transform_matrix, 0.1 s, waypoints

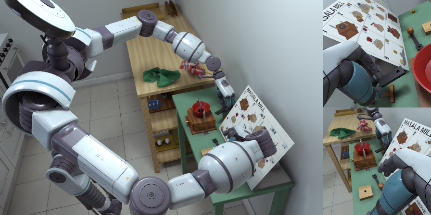R 675 -87 193, -54 19 -82, 34 94 0, 119, tips 21 -14 152, 30 130 154, 6 130 154. L 744 295 90, 6 -8 -100, -53 84 -10, 16, tips 22 -40 153, 33 -77 154, 8 -76 154. Base. Camera 516 -918 1111, -8 77 -63, 99 2 -11
right matrix: -0.774 0.338 -0.536 0.675 0.277 0.941 0.193 -0.087 0.569 0.001 -0.822 0.193; gripper: 0.119; thumb: 0.021 -0.014 0.152; index: 0.030 0.130 0.154; middle: 0.006 0.130 0.154
left matrix: -0.847 -0.528 0.059 0.744 -0.531 0.844 -0.078 0.295 -0.008 -0.098 -0.995 0.090; gripper: 0.016; thumb: 0.022 -0.040 0.153; index: 0.033 -0.077 0.154; middle: 0.008 -0.076 0.154
base: 0.000 0.000 0.000

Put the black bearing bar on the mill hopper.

right matrix: -0.773 0.338 -0.537 0.677 0.278 0.941 0.192 -0.088 0.570 0.000 -0.822 0.192; middle: 0.006 0.130 0.155
left matrix: -0.720 -0.689 0.078 0.727 -0.694 0.717 -0.071 0.290 -0.007 -0.105 -0.994 0.115; gripper: 0.002; thumb: 0.024 -0.063 0.144; index: 0.031 -0.065 0.150; middle: 0.008 -0.064 0.149
